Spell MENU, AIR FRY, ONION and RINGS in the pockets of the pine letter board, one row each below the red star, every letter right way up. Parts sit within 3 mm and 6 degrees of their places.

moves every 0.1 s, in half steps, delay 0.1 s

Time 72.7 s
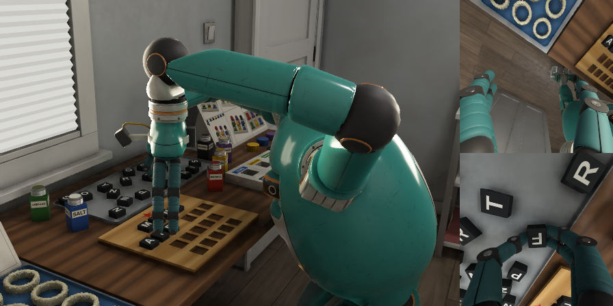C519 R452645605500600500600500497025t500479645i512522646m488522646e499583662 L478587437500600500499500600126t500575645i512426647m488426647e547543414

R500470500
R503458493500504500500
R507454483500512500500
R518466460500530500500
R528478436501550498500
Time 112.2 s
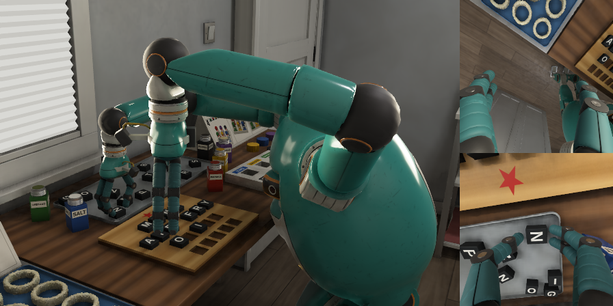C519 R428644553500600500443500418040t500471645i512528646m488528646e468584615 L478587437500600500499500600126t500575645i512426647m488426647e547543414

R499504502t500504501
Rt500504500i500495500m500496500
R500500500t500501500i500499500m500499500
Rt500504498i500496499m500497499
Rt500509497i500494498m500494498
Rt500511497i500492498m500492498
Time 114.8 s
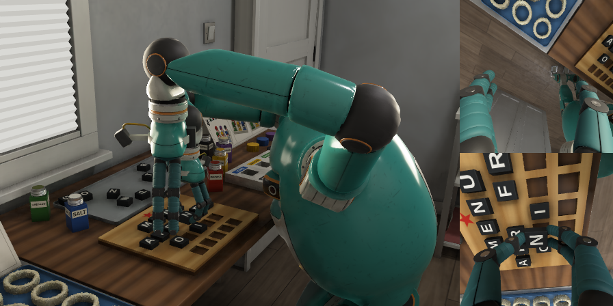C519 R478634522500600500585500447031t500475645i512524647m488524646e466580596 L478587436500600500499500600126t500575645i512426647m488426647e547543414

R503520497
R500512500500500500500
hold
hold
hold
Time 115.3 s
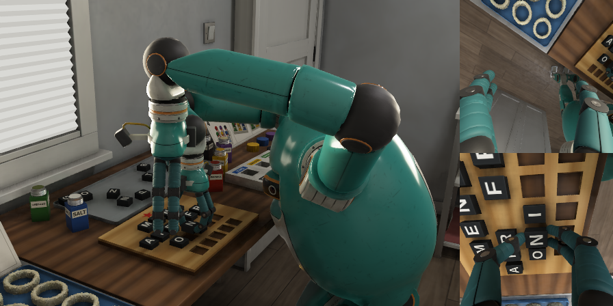C519 R479639521500600500587500450031t500475645i512524647m488524646e466583594 L478587437500600500499500600126t500575645i512426647m488426647e547543414

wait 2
R497508497
R496516494
R496518494
R496516494
R498512495
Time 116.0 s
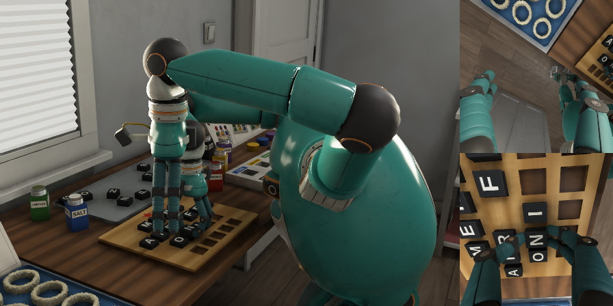C519 R478642520500600500587500450031t500475645i512524647m488524646e466584594 L478587437500600500499500600126t500575645i512426647m488426647e547543414

R501508498t500508498i500493498m500494499
Rt500503500i500498500m500498500
R500500500t500499500i500501500m500501500
R500498500t500498500i500503500m500502500
Rt500497500i500504500m500503500
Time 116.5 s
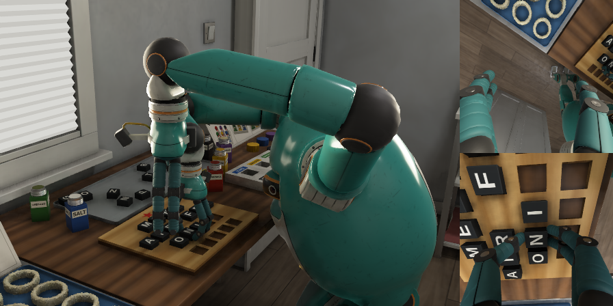C519 R478643520500600500587500450034t500474646i512525647m488525647e466585593 L478587437500600500499500600126t500575645i512426647m488426647e547543414

Rm500503500
hold
Rt500499500
Rt500499500i500501500
R500496500
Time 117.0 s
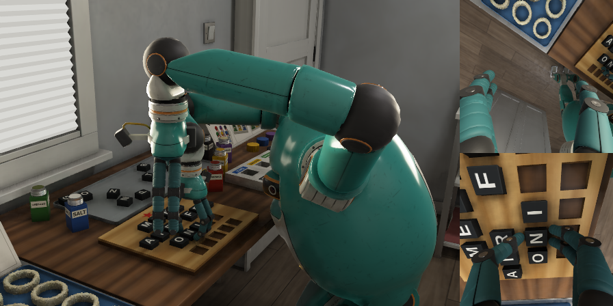C519 R478643520500600500587500450039t500472645i512528647m488528647e466585593 L478587437500600500499500600126t500575645i512426647m488426647e547543414

R500484500
R499470502
R490464509500508500500t500499500
R477464519500518500500
R455472532500540500500
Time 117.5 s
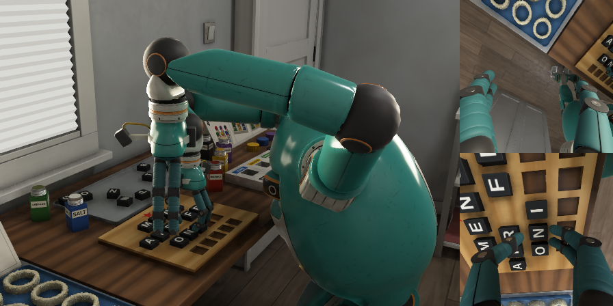C519 R477636521500600500585500447040t500471645i512528647m488528647e466582594 L478587436500600500499500600126t500575645i512426647m488426647e547543414

R437484544500560500500
R429490553501572498500e504486553
R429492553503578499500
R432492550502582501500
R438496548500584500500
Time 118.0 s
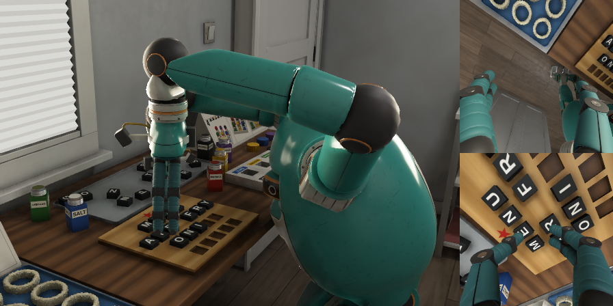C519 R460632534500600500539500408041t500470645i512528647m488528647e467579606 L478587437500600500499500600126t500575645i512426647m488426647e547544414

R438496546500584500500
R442496543500582500500
R442498542502582501500e507490525
R444498542502582501500e507488520
R442498542500582500500e506490517
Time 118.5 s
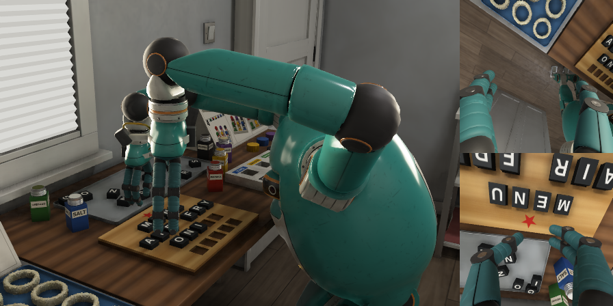C519 R444631546500600500462500407041t500470645i512528647m488528647e468578615 L478587437499600500499500600126t500575645i512426647m488426647e547543414

R444500542500582500500
R444500542499582502500
R445500540501582503500
R442500543500584500500
R442500543500582500500
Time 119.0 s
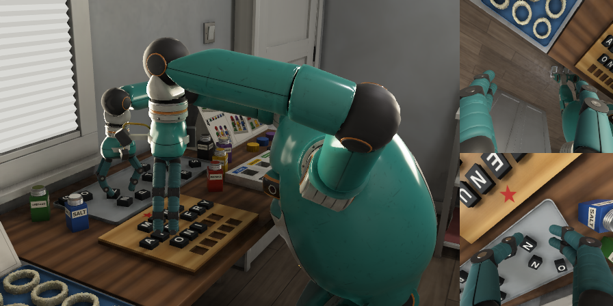C519 R430631556500600500411500454041t500470645i512528647m488528647e469577619 L478587437500600500499500600126t500575645i512426647m488426647e547543414

R439500544500582500500e501494498
R438500546502582501500
R432498550502582501500
R430500552501580503500
R432504550499572502500
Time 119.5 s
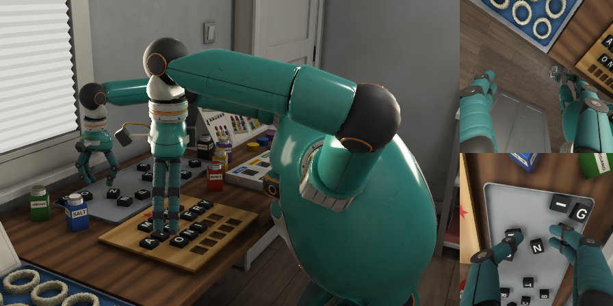C519 R411631570501600500407501537041t500470645i512528647m488528647e469577617 L478587437500600500499500600126t500575645i512426647m488426647e547543414

R438510548500562500500
R454526533502540501500
R475540518502520501500
R491538507501508503500
R497526501
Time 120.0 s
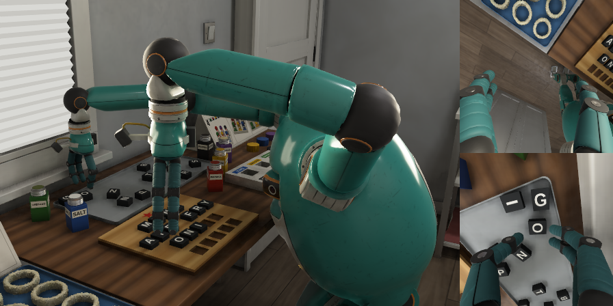C519 R399637579501600500430501571041t500470645i512528647m488528647e467581609 L478587436500600500499500600126t500575645i512426647m488426647e547543414

R500514500
R500506500
hold
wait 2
R498512499500498500500
R496524499
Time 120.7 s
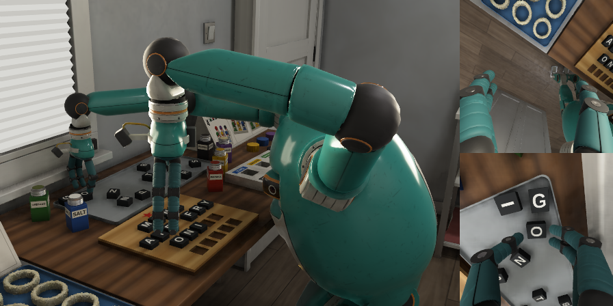C519 R399640579500600500430500571041t500470645i512528647m488528647e467583610 L478587437500600500499500600126t500575645i512426647m488426647e547543414

R497528497501498498500t500504499i500497499m500497499
R499522497t500503500i500496500m500496500
R501512498t500505500i500495500m500495500
R501504503t500504500i500496500m500496500
Rt500501500i500495500m500495500
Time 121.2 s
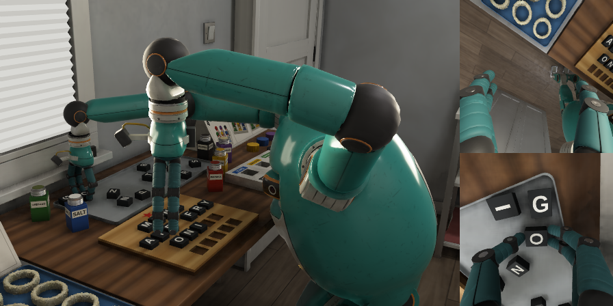C519 R398645579500600501429500570035t500473645i512525647m488525646e466586608 L478587436500600500499500600126t500575645i512426647m488426647e547543414

Rt500502499i500498499m500498499
Rt500507498i500496499m500496499
Rt500512497i500494498m500493498
Ri500493498
R500498500i500492498m500492498
R500486500
R500468500e502476501
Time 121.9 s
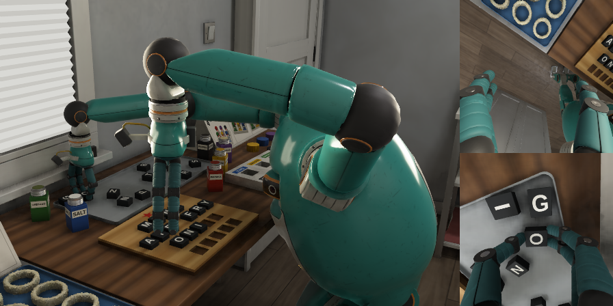C519 R398645579500600501429500570031t500475645i512524646m488524646e467586608 L478587437500600500499500600126t500575645i512426647m488426647e547543414

R501446498
R503432497500496500500
R522444489498484499500
R542466482500468500500
R562484475500450500500
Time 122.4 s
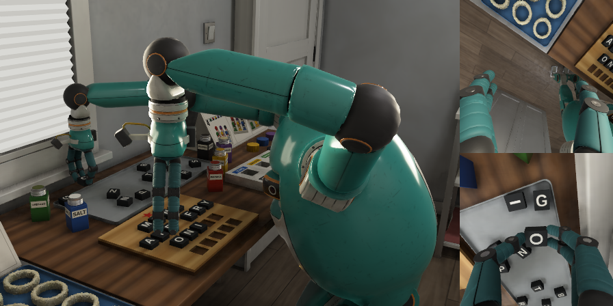C519 R400632578500600500425500567031t500475645i512524646m488524646e467579610 L478587436500600500499500600126t500575645i512426647m488426647e547543414

R575494468498434499500
R578500467498426499500e514494546
R574500467500422500500e513488533
R571500468501420498500
R568502469499422497500
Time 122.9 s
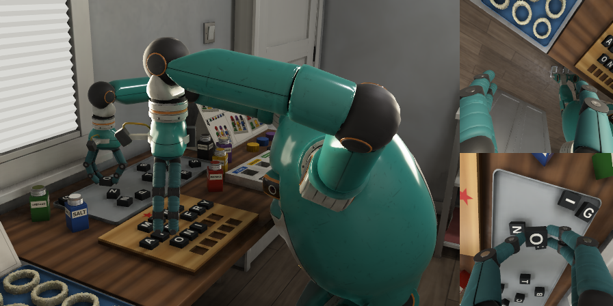C519 R419630570499600500401499512031t500475645i512524646m488524646e471576623 L478587437500600500499500600126t500575645i512426647m488426647e547543414

R565502472499422497500
R564500474500422500500
R562500473500422500500
R563502471499422497500e501498503
R561502473499422497500
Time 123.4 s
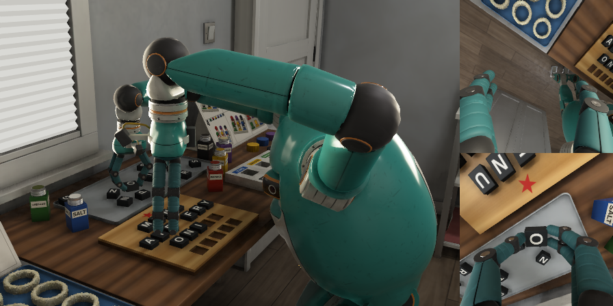C519 R437630562499600500419499441031t500475645i512524646m488524646e473577628 L478587437500600500499500600126t500575645i512426647m488426647e547543414

R561500473500420500500
R562500473500420500500
R562500473501422498500
R562500473501422498500e496500490
R565502472500420500500e494498483
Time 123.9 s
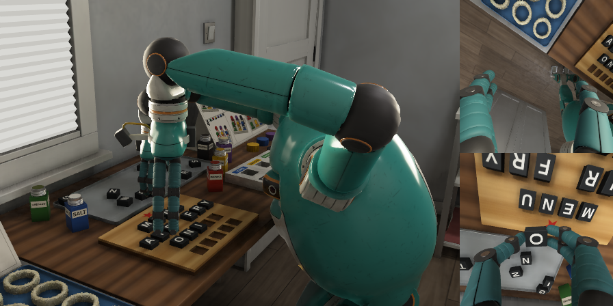C519 R454631555500600500480500402031t500475645i512524646m488524646e472577627 L478587437500600500499500600126t500575645i512426647m488426647e547543414

R566502470500422500500e492502482
R568502469498422499500e491508475
R574502467499422497500e490504472
R577506469501424498500
R577508469500430500500
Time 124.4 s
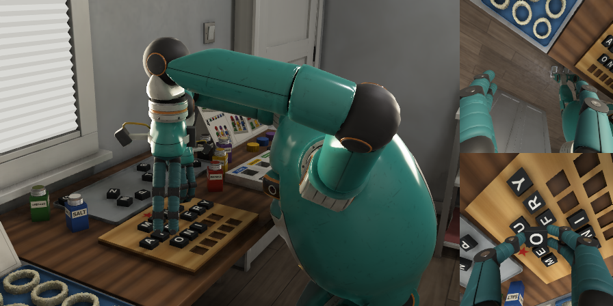C519 R473631547500600500553500415031t500475645i512524646m488524646e470578621 L478587437500600500499500600126t500575645i512426647m488426647e547543414

R573508469500438500500
R553518476500458500500
R532528485498476499500
R515528495499490497500
R504522500
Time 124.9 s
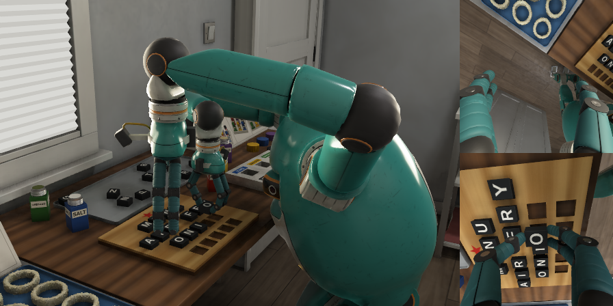C519 R488635540500600500585500448031t500475645i512524646m488524646e467581611 L478587436500600500499500600126t500575645i512426647m488426647e547543414

R500512500500500500500
hold
R500500500
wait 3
R495508496
R493516491500498500500
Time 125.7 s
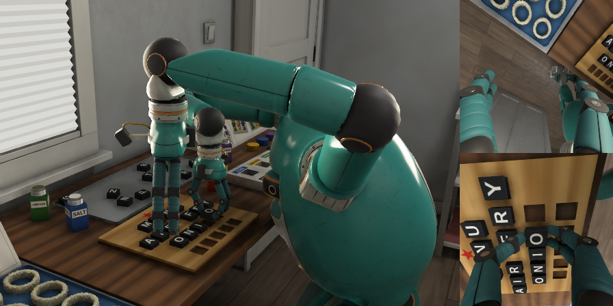C519 R490639540500600500587500450031t500475645i512524646m488524646e467583611 L478587437500600500499500600126t500575645i512426647m488426647e547543414

R495518491
R496516494
R499512497
R500508500t500508498i500494499m500494499
R500504500t500503499i500498499m500498499
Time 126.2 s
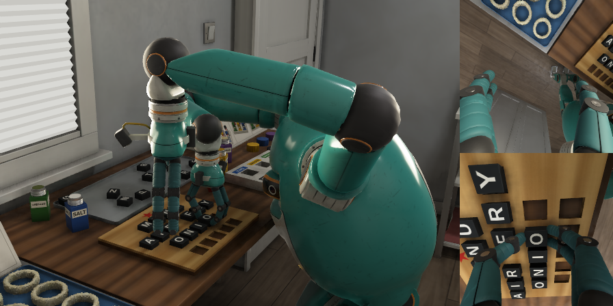C519 R488642538500600500587500451031t500475645i512524646m488524646e467586609 L478587437500600500499500600126t500575645i512426647m488426647e547543414

R500500500t500499500i500501500m500501500
R500498500t500498500i500502500m500502500
Rt500496500i500503500m500503500
Ri500503500
Rt500498500m500502500
hold
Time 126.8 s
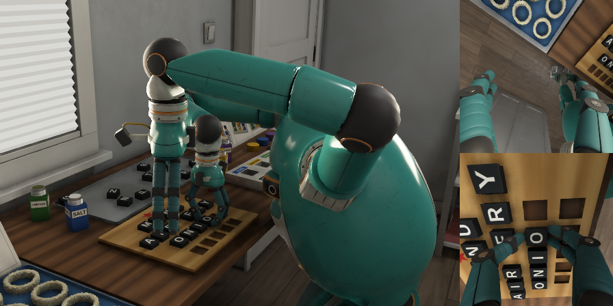C519 R488643538500600500587500451037t500472645i512527647m488526647e467586609 L478587437500600500499500600126t500575645i512426647m488426647e547543414

Rt500499500m500501500
R500498500
R500486500
R497472501t500499500
R491464505500502500500
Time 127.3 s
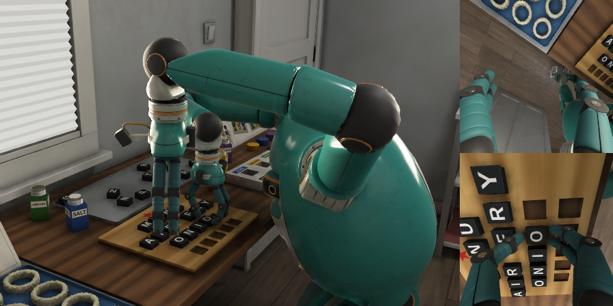C519 R488641538500600500587500451040t500471645i512528647m488528647e467585609 L478587437500600500499500600126t500575645i512426647m488426647e547543414

R482464512500506500500
R456470530500514500500
R428480546500526500500
R409486560500540500500e522486569
R397490569502548501500
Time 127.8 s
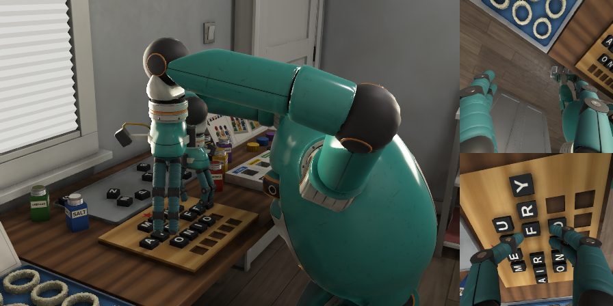C519 R476633546500600499579499439040t500471645i512528647m488528647e469581618 L478587437500600500499500600126t500575645i512426647m488426647e547543414

R392492571502554501500
R389494572500558500500
R389498572500560500500
R389502572502562501500
R392506571502558501500e507498514
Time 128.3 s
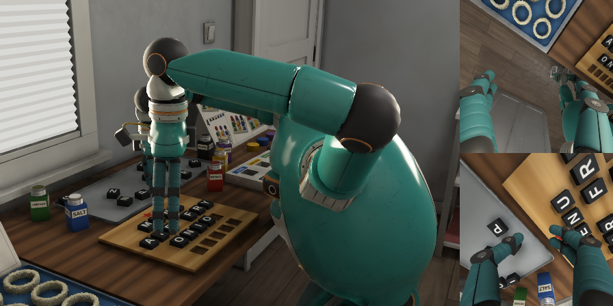C519 R450631563501600499542499409040t500471645i512528647m488528647e475580633 L478587437500600500499500600126t500575645i512426647m488426647e547543414

R394508572501554503500e505498509
R400512566501546503500e499502497
R416516554501534503500
R439524538502522501500
R465530523502512501500
